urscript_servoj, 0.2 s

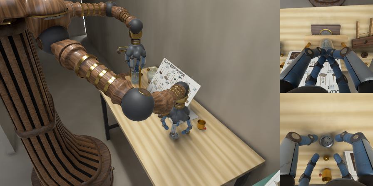R joints 67 77 -114 100 72 -69 -6, 613 -413 788, 0 0 -100, 70 71 1, 76, tips 0 -47 179, 48 0 179, 0 48 179, -47 0 179. L joints 25 83 -93 117 82 -91 48, 527 -18 1001, -1 2 -100, -71 70 2, 9, tips 0 15 178, 14 0 179, 0 -14 178, -14 1 179. Torso joints 370. Base. Camera 91 -1104 1642, 32 75 -58, 92 -39 0
servoj([1.1627, 1.3439, -1.9879, 1.7392, 1.2543, -1.2035, -0.1098]) # right
rq_move(156) # right
set_thumb([0.000, -0.047, 0.179]) # right
set_index([0.048, 0.000, 0.179]) # right
set_middle([0.000, 0.048, 0.179]) # right
set_ring([-0.047, 0.000, 0.179]) # right
servoj([0.4417, 1.4452, -1.6293, 2.0458, 1.4380, -1.5919, 0.8295]) # left
rq_move(243) # left
set_thumb([0.000, 0.015, 0.178]) # left
set_index([0.014, 0.000, 0.179]) # left
set_middle([0.000, -0.014, 0.178]) # left
set_ring([-0.014, 0.001, 0.179]) # left
set_torso([0.370])
set_base([0.000, 0.000, 0.0000])

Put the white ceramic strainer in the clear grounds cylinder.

set_index([0.047, 0.000, 0.179]) # right
set_ring([-0.048, 0.000, 0.179]) # right
servoj([0.4404, 1.4440, -1.6316, 2.0455, 1.4367, -1.5918, 0.8303]) # left
rq_move(255) # left
set_thumb([0.000, 0.007, 0.174]) # left
set_index([0.002, 0.000, 0.172]) # left
set_middle([0.001, -0.003, 0.173]) # left
set_ring([-0.003, 0.000, 0.172]) # left
set_base([0.000, 0.000, -0.0002])
